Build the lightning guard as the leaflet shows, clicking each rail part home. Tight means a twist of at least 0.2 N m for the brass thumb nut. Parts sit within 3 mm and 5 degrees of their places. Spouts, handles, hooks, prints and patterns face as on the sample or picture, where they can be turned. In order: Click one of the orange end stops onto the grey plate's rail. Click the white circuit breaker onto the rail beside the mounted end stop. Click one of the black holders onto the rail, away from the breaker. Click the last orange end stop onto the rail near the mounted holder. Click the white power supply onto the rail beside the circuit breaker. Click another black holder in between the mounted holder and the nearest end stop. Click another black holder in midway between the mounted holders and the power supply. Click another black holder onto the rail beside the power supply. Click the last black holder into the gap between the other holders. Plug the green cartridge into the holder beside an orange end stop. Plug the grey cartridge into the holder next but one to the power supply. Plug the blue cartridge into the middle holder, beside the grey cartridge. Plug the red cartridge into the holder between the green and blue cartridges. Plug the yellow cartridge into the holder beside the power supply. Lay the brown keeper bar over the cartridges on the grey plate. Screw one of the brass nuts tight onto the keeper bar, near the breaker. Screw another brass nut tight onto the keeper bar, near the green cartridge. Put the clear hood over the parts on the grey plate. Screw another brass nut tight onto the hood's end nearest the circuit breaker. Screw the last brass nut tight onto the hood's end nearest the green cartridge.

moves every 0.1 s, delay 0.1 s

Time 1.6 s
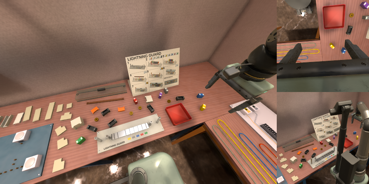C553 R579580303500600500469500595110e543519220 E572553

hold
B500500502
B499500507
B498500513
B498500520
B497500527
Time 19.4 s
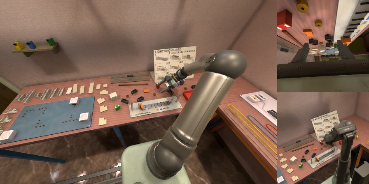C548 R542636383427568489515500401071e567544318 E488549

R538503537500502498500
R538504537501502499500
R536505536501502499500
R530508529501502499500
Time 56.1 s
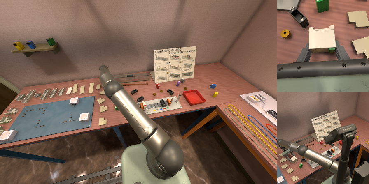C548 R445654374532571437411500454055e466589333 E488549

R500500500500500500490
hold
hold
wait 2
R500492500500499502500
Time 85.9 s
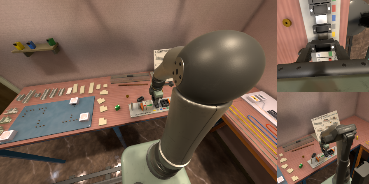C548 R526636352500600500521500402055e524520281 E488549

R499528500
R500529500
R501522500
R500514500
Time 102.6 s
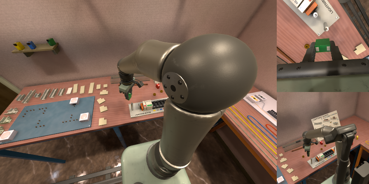C548 R485622349500600500460500409034e519520278 E488549

R554504507500488500500
R554504507500488499500
R554504506500487499500
R554504506500487500500
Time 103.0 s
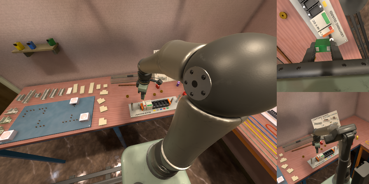C548 R509624352500600500477500403034e527520276 E488549

R555504506500488500500
R554504507500488499500
R554505507501487499500
R553508507501487499500e489503517
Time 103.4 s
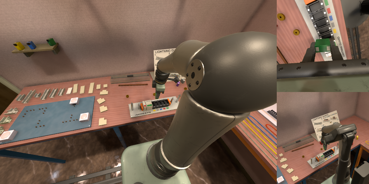C548 R533626355499600500496500400034e528520277 E488549

R546518506500486500500
R536527505500485500500
R523529503500489499500
R509524501500493499500
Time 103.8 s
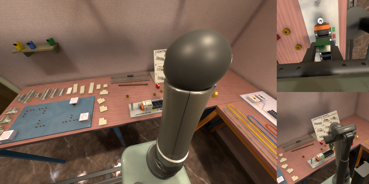C548 R550633357499600500514500401034e522522289 E488549

R501514500
R500504499500498500500
hold
hold
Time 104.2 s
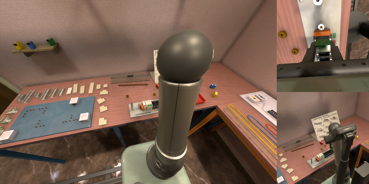C548 R553639357500600500522500402034e520524295 E488549

hold
hold
R499505501501501500500
R499510501
R500510500
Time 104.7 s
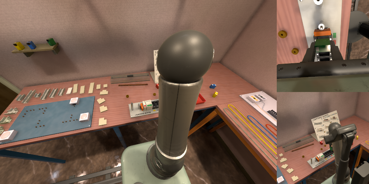C548 R552640357500600500521500402034e520524296 E488549

R500508499
R500508500
R500509500
R500512500
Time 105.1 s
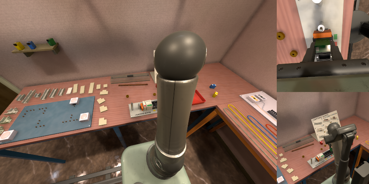C548 R553644357500600500521500402034e519525299 E488549

R499515500
R499516500
R499517500
hold
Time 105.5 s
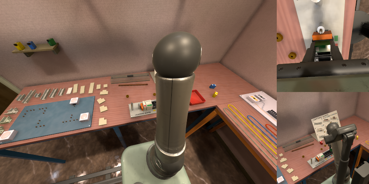C548 R553647358500600501521501402035e518526301 E488549

hold
R499506500
R499500500
R499498500
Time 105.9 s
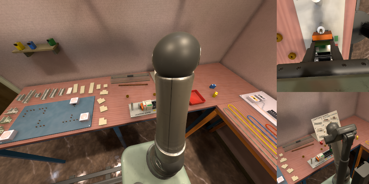C548 R553647357500600500521501402034e518526301 E488549

hold
hold
R500498500500500500511
hold
hold
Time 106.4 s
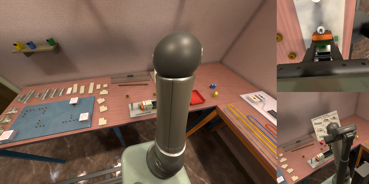C548 R552647357500600501521500402034e519526300 E488549

hold
R500495500
R500486500e499496490
R502476503
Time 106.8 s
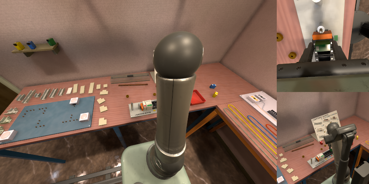C548 R553646357500600500521500402045e519526299 E488549

R506467508
R515469518
R525482530
R532494539499500500506
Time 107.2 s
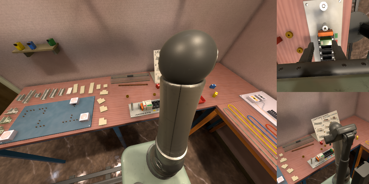C548 R554635360500600501521501402045e520524295 E488549

R534499541
R534500541e505524547
R535501541e509526544
R534501541e514526540
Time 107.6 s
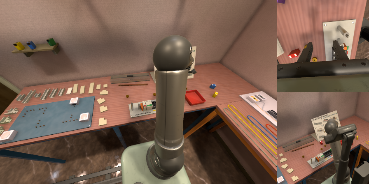C548 R570631379500600499521500402051e521533315 E488549

R534500541e519527537
R534500541e522529535
R534500541e525532533
R534500541e529534531
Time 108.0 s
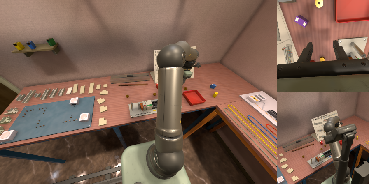C548 R585631397500600499521499402051e529545332 E488549

R534500541e534537528
R533503540501501500500e538542525
R532509538
R525514530
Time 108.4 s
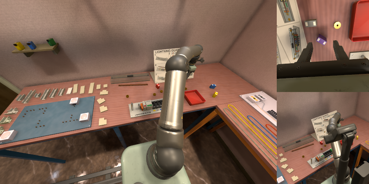C548 R600632415500600499520499402051e544562345 E488549

R514518517
R504514507
R501507503
hold
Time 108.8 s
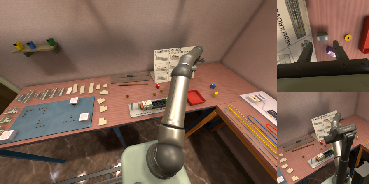C548 R607639424500600500520500402051e554576350 E488549

hold
hold
R500511500
R500524500500500499500
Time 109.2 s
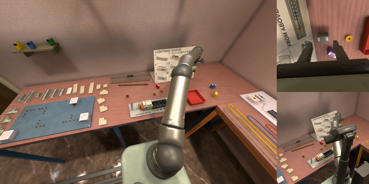C548 R607639424500600500520500402051e554576350 E488549

R500529500
R500525500
R500518500
R499511501
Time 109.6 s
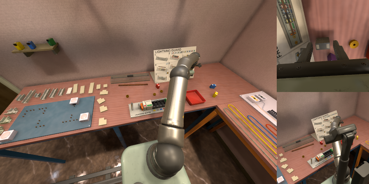C548 R607651424500600500520500402051e553578352 E488549

R500505500
R500502500
hold
R500500500500500500460
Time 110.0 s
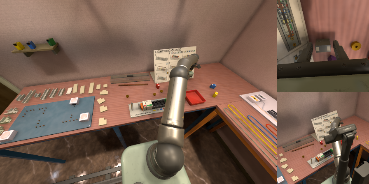C548 R607653424501600500520500402051e553579352 E488549

R500500500500500500460
R500500500500500500460
hold
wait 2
R500490500
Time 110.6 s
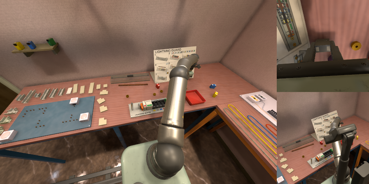C548 R607653424501600500520500402034e553579352 E488549

R499479498e496492498
R493469492
R483466485
R473474475
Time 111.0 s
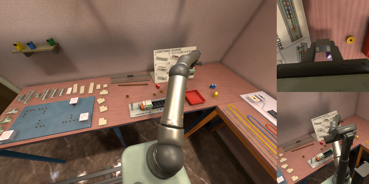C548 R605643421501600500520500402034e551575351 E488549

R465487467
R460494463e458458476
R460496462e461463473
R460497462499499500500e467466470
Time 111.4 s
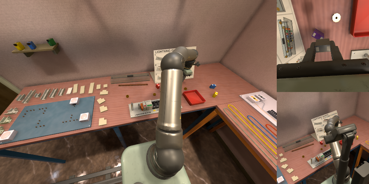C548 R591638409501600501520501402034e535556342 E488549

R461497462e471468467
R460497462e474471466
R460497463e477473464
R461497463e481475461
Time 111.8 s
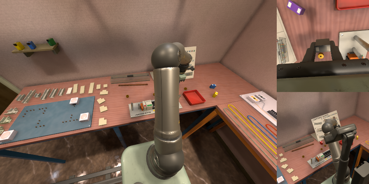C548 R572636390501600501521500402034e522541327 E488549

R461497462e485476459
R460497462e489477457
R460497463500500500500e493479456
R461497463
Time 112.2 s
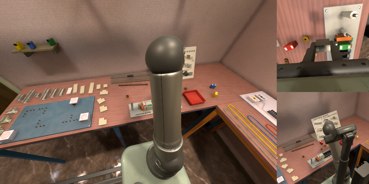C548 R554635373501600501521501402034e515530309 E488549

R461498463
R462503464
R466509468
R478514479
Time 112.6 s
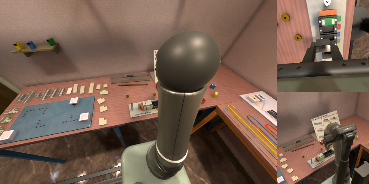C548 R539635359501600501521501402034e518522289 E488549

R489517490
R496512497
hold
hold
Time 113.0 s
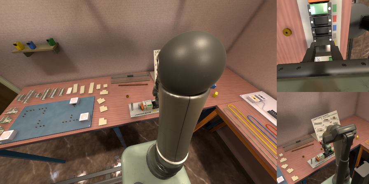C548 R533641353501600501521500402034e518522286 E488549

hold
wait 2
R500503500
R500506500500499499500
R500506500
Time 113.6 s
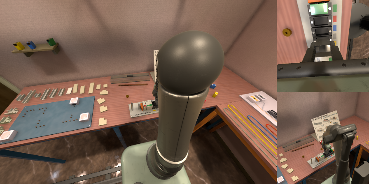C548 R533642353501600501521500402034e518522287 E488549

R500505500
R500507500
R500509500
R500512500
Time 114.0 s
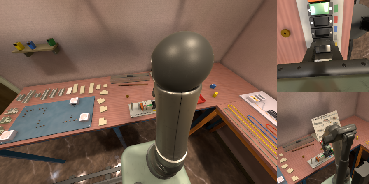C548 R533644353502600501522500402034e516523289 E488549

R500515500
R500516500
R500516500e489507514
R500514499
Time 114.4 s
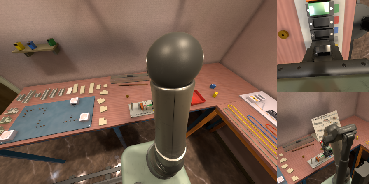C548 R533647354501600501521500402035e514524293 E488549

R500513499
R500506499
R500500499
R500498499
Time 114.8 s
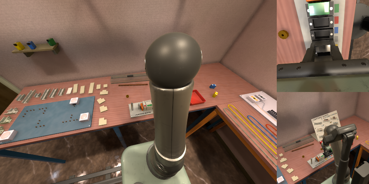C548 R533647353501600501522500402034e513524292 E488549

hold
hold
R500498500499500500511
hold
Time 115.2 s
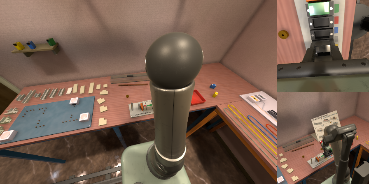C548 R533647353501600501522500402034e514524292 E488549

R500498500500500500500
R500500499
R500499499
R500491500
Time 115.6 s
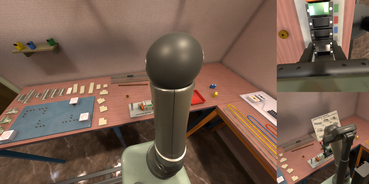C548 R533647353501600500521500402045e514524292 E488549

R500480501500501500500
R499466500501506500500
R501456501503512500500
R511460504504516500500
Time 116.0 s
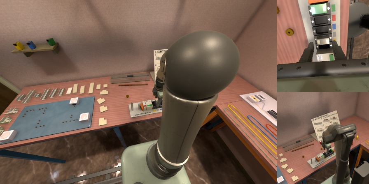C548 R533638353501600501518501402045e520521284 E488549

R522470509504518500506
R534483513504518500500
R543493516504518501500
R548500518504518501500
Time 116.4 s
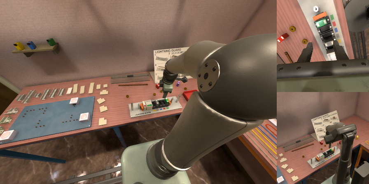C548 R544624358502600508488508401051e532520275 E488549

R550503519504517501500
R551503519504517501500e475511543
R551503519504517501500e485513544
R550503518505517501500e497514543
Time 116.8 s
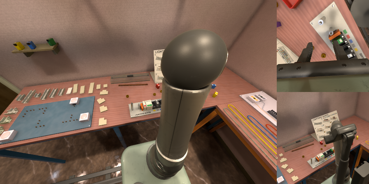C548 R566625366503599513462513408051e521522290 E488549

R551503518505517502500
R551503519505517502500
R551503519505518502500
R550503518505518503500e520520537
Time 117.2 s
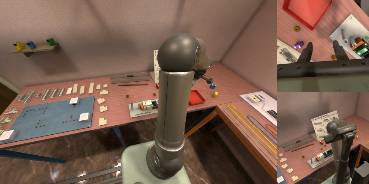C548 R589626374504598519439517422051e523529309 E488549

R550503518504517503500e523522535
R550503519504517503500e527523532
R551502519505517503500e530523528
R551502519506517503500e533524525
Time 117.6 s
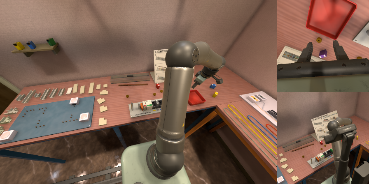C548 R611627383504597524420517442051e533539324 E488549

R551502518505517504500e535526522
R550503518505517504500e538528519
R550503519505516504500e540529515
R550502519505516505500e542531512
